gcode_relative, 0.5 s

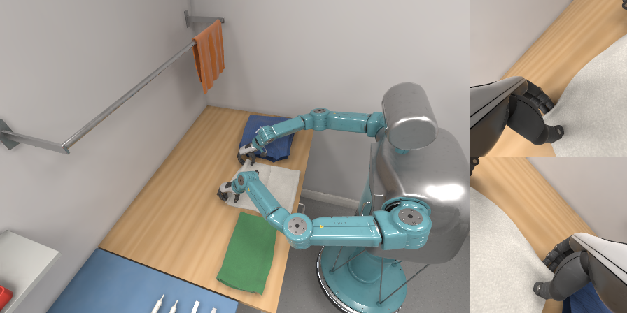R 712 -137 796, -2 0 -100, 100 5 -2, 32, tips 15 22 124, 21 68 126, 4 69 125. L 718 108 796, -2 0 -100, -100 8 2, 34, tips 15 -22 124, 21 -70 125, 4 -71 125. Base. Camera 420 728 1730, 27 -67 -69, -94 -33 -6

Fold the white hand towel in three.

T1 G91 G1 X-6.7 Y-0.3 Z0.1 A0.0 B0.0 C0.0 S15.4
T1 M100 (thumb) 0.0 5.3 0.3
T1 M100 (index) 0.0 -9.0 0.1
T1 M100 (middle) 0.0 -7.7 0.1
T2 G91 G1 X-7.0 Y0.8 Z0.9 A0.0 B0.0 C0.0 S21.8
T2 M100 (thumb) -0.1 -3.6 -0.1
T2 M100 (index) 0.0 6.0 0.1
T2 M100 (middle) 0.0 6.1 0.0
